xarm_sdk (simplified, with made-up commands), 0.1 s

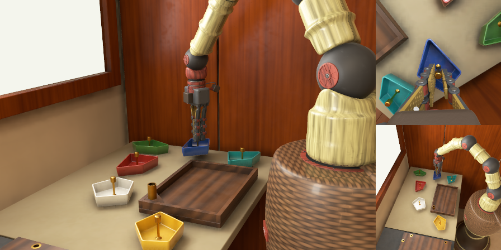R 375 -549 90, 0 -1 -100, 57 -82 1, 13. Base. Camera 333 893 517, 5 -96 -26, -100 -5 -3
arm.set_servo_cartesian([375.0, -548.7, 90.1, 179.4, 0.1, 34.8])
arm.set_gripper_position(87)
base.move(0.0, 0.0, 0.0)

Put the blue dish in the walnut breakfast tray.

arm.set_servo_cartesian([371.7, -499.2, 113.7, 179.7, -0.1, 23.6])
arm.set_gripper_position(0)
base.move(0.0, 0.1, 0.0)
